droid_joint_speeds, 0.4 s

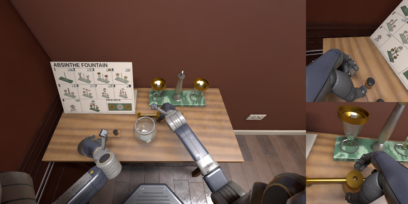R joints 21 10 -50 85 -11 -51 66, 517 -41 49, 16 39 -91, 93 -38 0, 62, tips 15 8 124, 24 85 126, 7 85 125, -10 40 66, -22 39 59. L joints -55 -29 17 107 -48 -80 155, 373 263 76, 71 0 -71, 0 -100 0, 26, tips 15 -18 124, 15 -75 126, 6 -44 74, -10 -40 66, -22 -39 60. Torso joints 702. Base. Head 0 54. Camera 105 1 734, 59 0 -81, 0 -100 0

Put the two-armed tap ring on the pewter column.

[-0.01, 0.00, 0.00, -0.03, -0.01, 0.02, 0.02, 0.40, 0.000, 0.010, 0.000, 0.000, -0.006, 0.000, 0.000, -0.010, 0.000, 0.000, 0.000, 0.000, 0.000, 0.000, 0.000, 0.00, 0.00, 0.00, 0.00, 0.00, 0.00, 0.00, 0.73, 0.000, 0.000, 0.000, 0.000, 0.000, 0.000, 0.000, 0.000, 0.000, 0.000, 0.000, 0.000, 0.000, 0.000, 0.000, 0.000, 0.000, 0.000, 0.000, 0.00, 0.00]
